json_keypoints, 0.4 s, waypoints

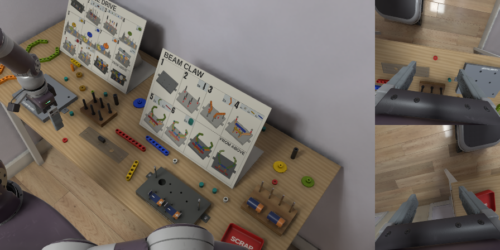R 307 -449 133, 0 0 -100, 0 100 0, 94. L 337 415 139, 0 0 -100, 0 100 0, 94. Base. Camera 69 -418 1029, 47 41 -78, 66 -75 0
{"right": {"points": [306.9, -449.2, 253.3, 306.7, -506.1, 133.3, 306.8, -392.1, 133.4]}, "left": {"points": [337.2, 414.7, 259.0, 337.0, 471.8, 139.0, 337.0, 357.8, 138.9]}, "base": [0.0, 0.0, 0.000]}

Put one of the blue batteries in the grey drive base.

{"right": {"points": [307.8, -449.6, 252.6, 307.5, -506.6, 132.6, 307.5, -392.6, 132.6]}, "left": {"points": [337.9, 414.4, 258.7, 337.7, 471.4, 138.7, 337.7, 357.4, 138.7]}, "base": [46.1, -42.1, 0.022]}
